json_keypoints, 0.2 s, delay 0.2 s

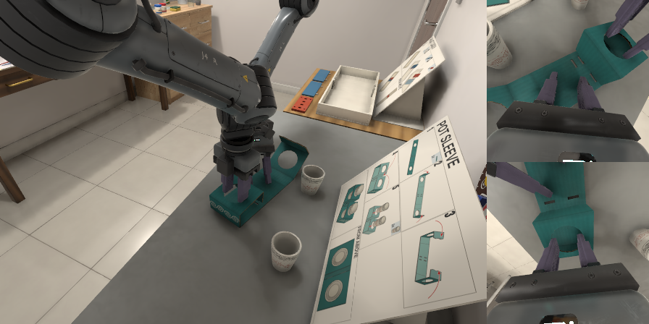R 222 -58 64, 0 1 -100, 100 -1 0, 37. L 213 54 21, 55 -47 -69, -65 -76 0, 40. Base. Camera 523 -430 513, -48 64 -60, 77 63 5
{"right": {"points": [221.0, -58.3, 184.5, 193.1, -57.2, 64.3, 250.0, -58.0, 64.6]}, "left": {"points": [146.9, 110.9, 103.2, 193.6, 31.2, 20.9, 232.5, 76.8, 20.7]}, "base": [0.0, 0.0, 0.000]}

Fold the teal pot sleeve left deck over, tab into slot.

{"right": {"points": [219.9, -57.2, 182.6, 191.3, -56.5, 62.6, 248.3, -57.4, 62.5]}, "left": {"points": [145.1, 112.6, 95.6, 189.8, 34.0, 11.1, 229.0, 79.5, 11.0]}, "base": [-0.1, -0.1, 0.000]}
